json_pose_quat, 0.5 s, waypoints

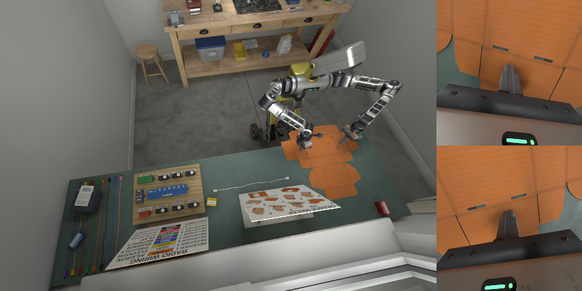R 490 -129 877, 26 20 -95, 96 3 27, 0. L 482 162 877, 27 -18 -94, -96 -3 -27, 0. Base. Camera 840 -761 1941, -39 5 -92, 14 99 0
{"right": {"position": [0.490, -0.129, 0.877], "rotation": [0.026, 0.677, 0.717, 0.163], "gripper": 0.000}, "left": {"position": [0.482, 0.162, 0.877], "rotation": [0.032, -0.699, 0.696, -0.164], "gripper": 0.000}, "base": [0.000, 0.000, 0.000]}

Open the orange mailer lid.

{"right": {"position": [0.478, -0.121, 0.882], "rotation": [0.018, 0.674, 0.720, 0.164]}, "left": {"position": [0.480, 0.167, 0.880], "rotation": [0.019, -0.704, 0.691, -0.166]}}
